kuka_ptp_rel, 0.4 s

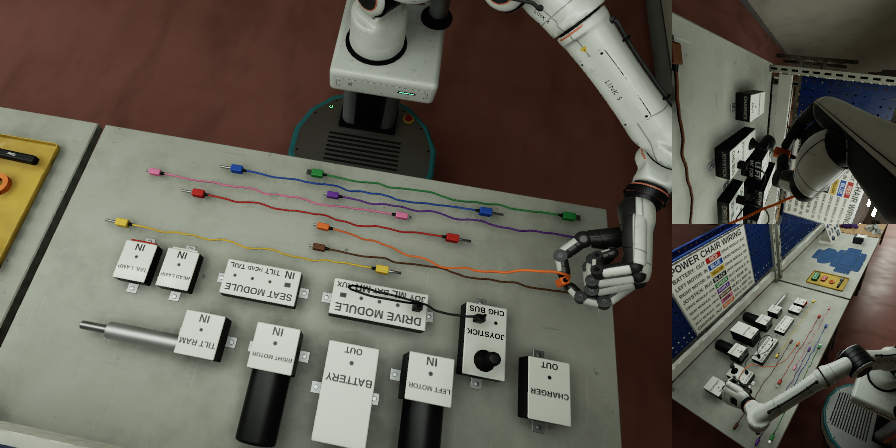R joints -53 51 60 -95 80 16, 701 436 1027, 40 -74 -54, 89 44 6, 0, tips 24 52 154, 26 82 157, 9 64 89, -14 60 79, -31 59 73. Torso joints 505. Base. Camera 968 47 1790, -37 -6 -93, -18 98 1

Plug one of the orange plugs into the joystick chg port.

PTP_REL {A1 5.35, A2 2.67, A3 0.57, A4 -7.95, A5 -1.57, A6 3.52}
GRIP(0.0)
